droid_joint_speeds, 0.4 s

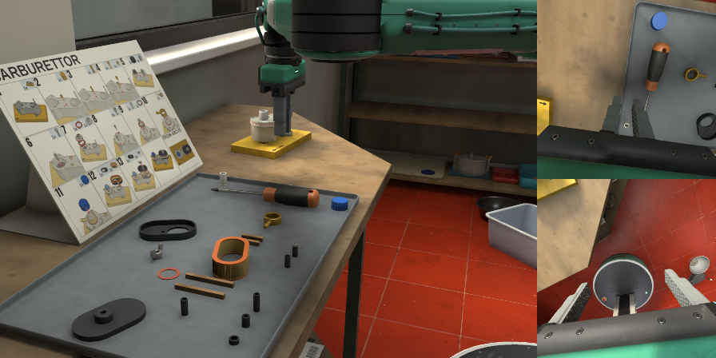R joints 102 37 -86 115 -76 96 -101, 487 -117 258, 0 0 -100, 0 -100 0, 110. L joints 93 63 -96 112 90 -87 -117, 533 334 130, 0 0 -100, -25 97 0, 17. Torso joints 571. Base. Camera -62 1171 404, 56 -75 -34, -80 -60 1

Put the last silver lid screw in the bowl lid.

[0.00, 0.00, 0.00, 0.00, 0.00, 0.00, 0.00, 0.00, -0.08, 0.59, 0.01, 0.29, -0.10, 0.03, 0.35, 0.85, 0.000, 0.000, 0.000, 0.000]
